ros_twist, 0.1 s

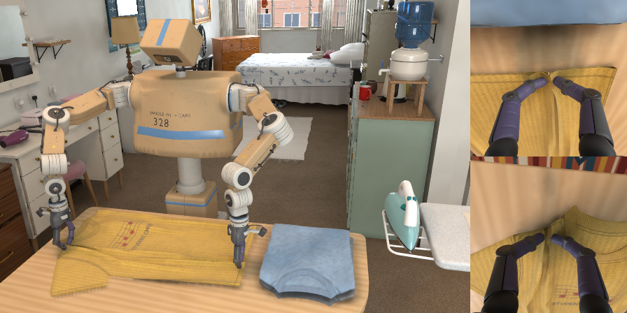R 465 -303 14, 1 0 -100, -100 -3 -1, 9, tips 0 -15 143, 0 11 143. L 440 321 15, 0 0 -100, 100 3 0, 9, tips 0 15 143, 0 -10 143. Base. Camera 1523 600 831, -90 -24 -37, -24 97 -3

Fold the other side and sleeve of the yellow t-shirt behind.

right_twist: {linear: {x: -0.008, y: -0.001, z: -0.001}, angular: {x: 0.00, y: 0.00, z: 0.00}}
right_gripper: {position: 0.000}
right_thumb: {thumb_x: 0.000, thumb_y: 0.018, thumb_z: -0.014}
right_index: {index_x: 0.000, index_y: -0.031, index_z: -0.008}
left_twist: {linear: {x: -0.007, y: 0.000, z: 0.000}, angular: {x: 0.00, y: 0.00, z: 0.00}}
left_gripper: {position: 0.000}
left_thumb: {thumb_x: 0.000, thumb_y: -0.023, thumb_z: -0.014}
left_index: {index_x: 0.000, index_y: 0.034, index_z: -0.019}
cmd_vel: {linear: {x: 0.000, y: 0.000}, angular: {z: 0.00}}
